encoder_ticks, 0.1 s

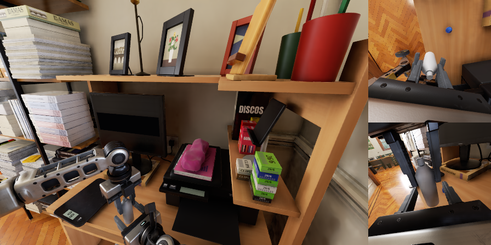R joints 46 -11 -91 60 -66 -12 -64, 420 309 846, 41 90 -14, 91 -41 1, 62. L joints 53 61 -55 107 74 -96 105, 417 305 883, 0 1 -100, 91 -42 0, 35. Torso joints 401. Camera 130 24 1315, 91 24 -34, 25 -97 0
2574,1922,1012,2735,1294,1906,1322,62,2651,2739,1417,3265,2885,955,3246,35,401

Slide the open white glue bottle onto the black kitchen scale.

2578,1929,1005,2747,1309,1900,1314,62,2651,2739,1417,3265,2884,955,3247,30,401
